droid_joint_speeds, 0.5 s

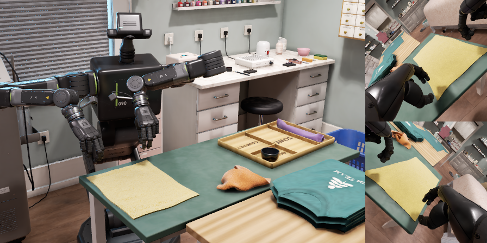R joints 109 76 -92 128 76 -59 32, 456 -250 88, 3 2 -100, 91 42 4, 36, tips 15 21 124, 24 72 125, 6 72 126, -10 40 66, -21 39 59. L joints 122 8 -100 120 68 -89 115, 409 -48 86, 4 0 -100, -100 -2 -4, 35, tips 15 -22 124, 23 -72 125, 6 -72 125, -10 -40 66, -21 -39 59. Torso joints 173. Base. Camera 1890 -527 738, -86 37 -34, 39 92 1

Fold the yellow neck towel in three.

[-0.16, -0.01, -0.07, 0.01, -0.21, 0.14, 0.08, 0.63, 0.000, 0.000, 0.000, 0.000, 0.000, 0.000, 0.000, 0.000, 0.000, 0.000, 0.000, 0.000, 0.000, 0.000, 0.000, -0.12, -0.03, -0.12, 0.01, -0.17, 0.03, 0.09, 0.63, 0.000, 0.000, 0.000, 0.000, 0.000, 0.000, 0.000, 0.000, 0.000, 0.000, 0.000, 0.000, 0.000, 0.000, 0.000, 0.000, 0.000, 0.000, 0.000]
